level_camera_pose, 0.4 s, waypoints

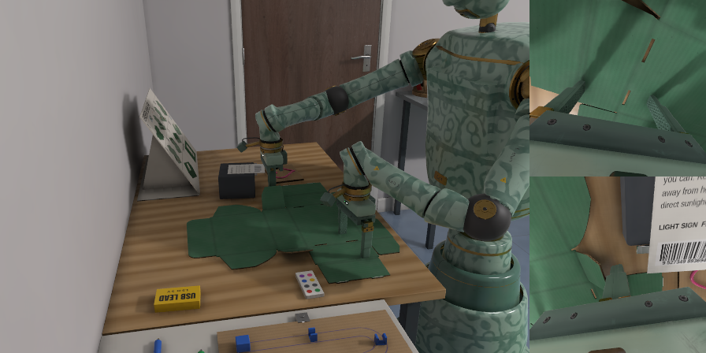R 8 556 1267, 0 100 0, -18 0 98, 0. L 204 580 989, 0 100 0, -29 0 96, 110. Base. Camera 595, -1 38 93, 100 3 0
R502639567500600500482500598000 L551645497500600500471500596110 B500500500

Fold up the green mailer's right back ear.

R503632558500600500482500598000 L551647497500600500471500596110
